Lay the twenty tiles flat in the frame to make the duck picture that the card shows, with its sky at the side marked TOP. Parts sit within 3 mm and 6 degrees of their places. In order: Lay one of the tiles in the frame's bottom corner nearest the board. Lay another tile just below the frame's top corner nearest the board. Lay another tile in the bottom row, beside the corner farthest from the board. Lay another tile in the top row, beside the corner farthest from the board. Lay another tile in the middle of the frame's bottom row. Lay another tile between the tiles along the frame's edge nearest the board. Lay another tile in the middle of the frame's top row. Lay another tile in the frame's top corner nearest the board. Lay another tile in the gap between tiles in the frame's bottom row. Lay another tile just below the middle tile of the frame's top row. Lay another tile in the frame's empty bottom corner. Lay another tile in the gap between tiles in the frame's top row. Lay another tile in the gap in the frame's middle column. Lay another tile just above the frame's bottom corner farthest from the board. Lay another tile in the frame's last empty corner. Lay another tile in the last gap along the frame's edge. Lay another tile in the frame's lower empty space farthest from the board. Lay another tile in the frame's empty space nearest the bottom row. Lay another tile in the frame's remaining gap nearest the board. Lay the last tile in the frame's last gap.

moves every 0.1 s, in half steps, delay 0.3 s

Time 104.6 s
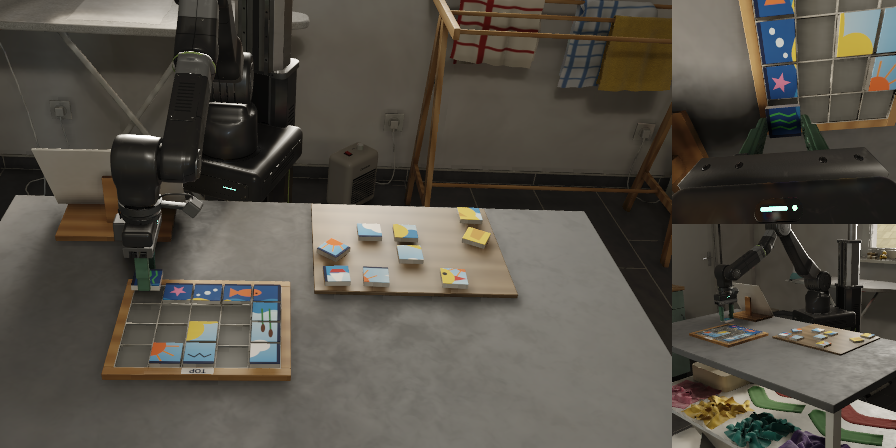C533 R431705508500600500506500400047e447594584

R498524501
R500516503
R498512504
R500506503
hold
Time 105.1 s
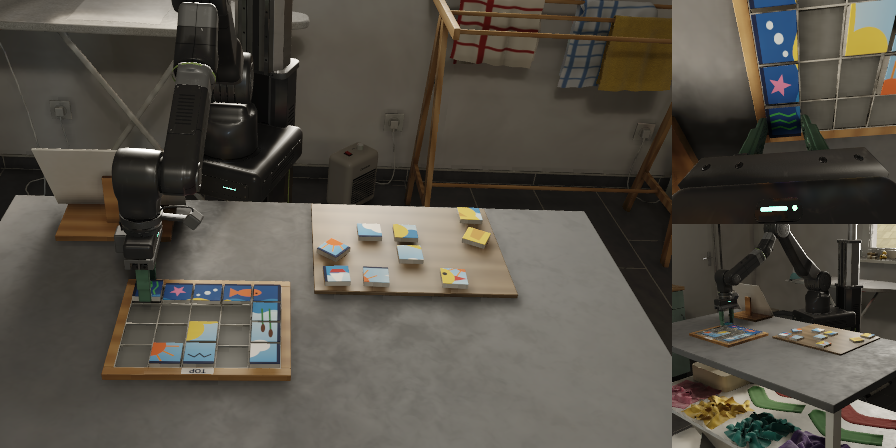C533 R431711508500600500506500400047e447597581

hold
R500500503500500500510
R500500503500500500508
hold
R498498501
R498488501
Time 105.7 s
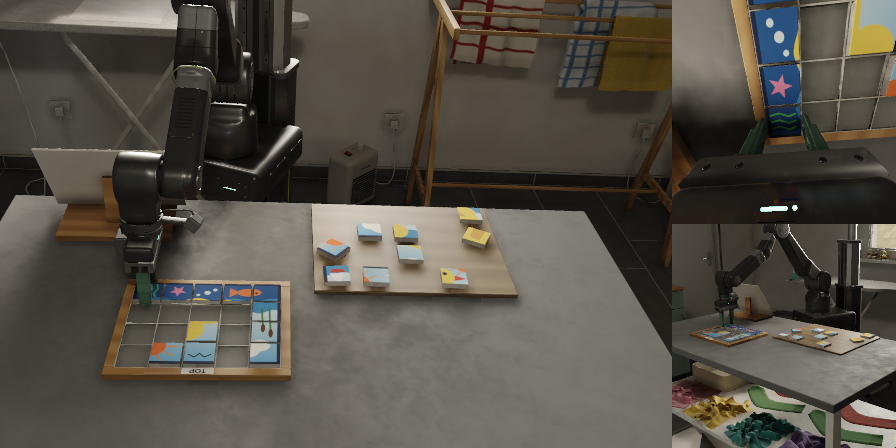C533 R431712509500600500506500400048e447597581

R500472503
R506460508
R518454514
R541454526
R570460542
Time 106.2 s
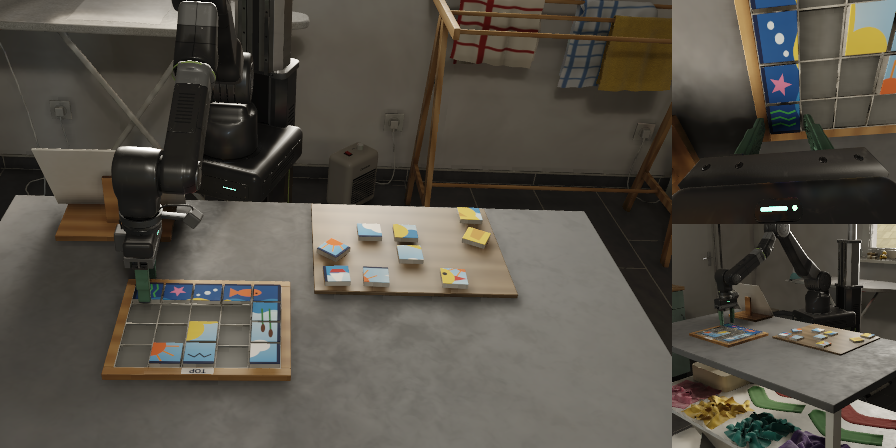C533 R431709509500600500506500400055e447596582

R589472552
R598484558
R601494561500502497500
R602498563
R601498561
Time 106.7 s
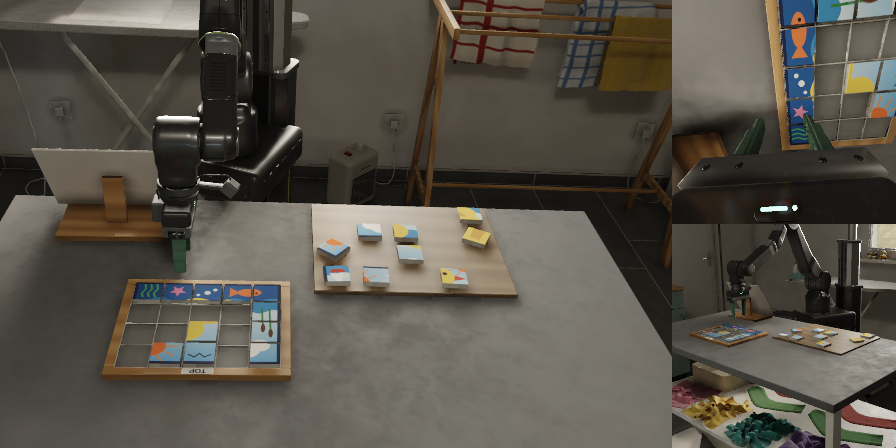C533 R448699518499600500506500400055e454587592

R601498561500500500500
R601498561
R602498563
R601498561
R601498561
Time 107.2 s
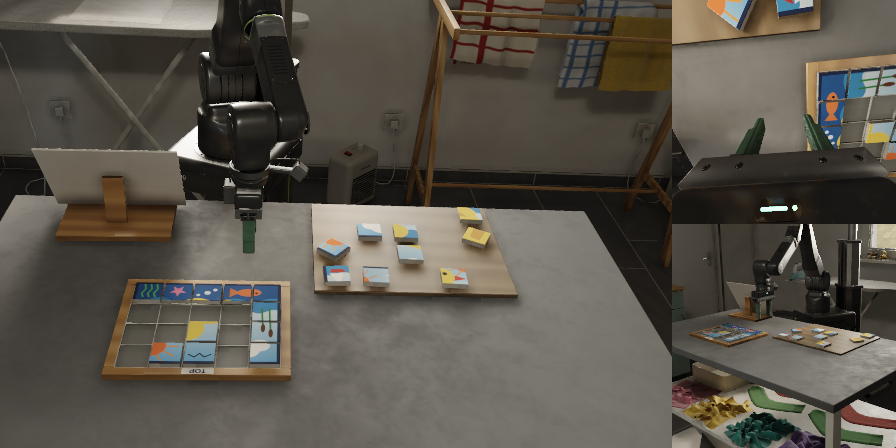C533 R476699535500600500506500400055e466581604

R601498561
R601500561
R601506561
R601514561502502499500
R591518556
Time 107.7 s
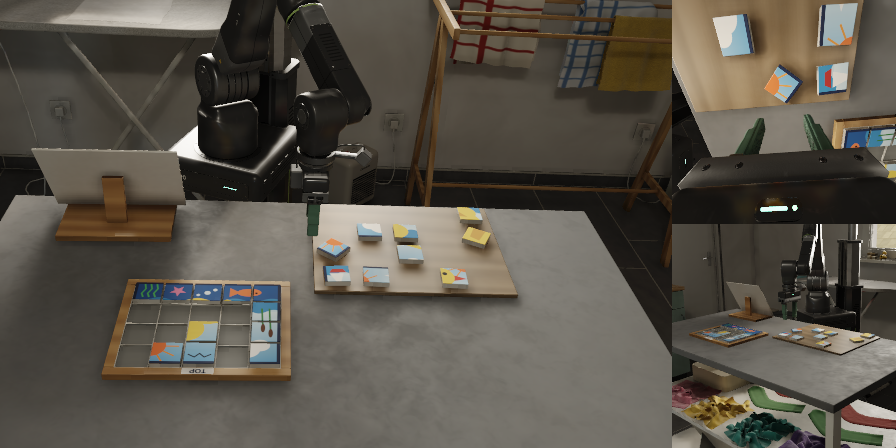C533 R504699551500600500506500400055e477578614

R576520545
R552518531
R526514518
R508508507
hold
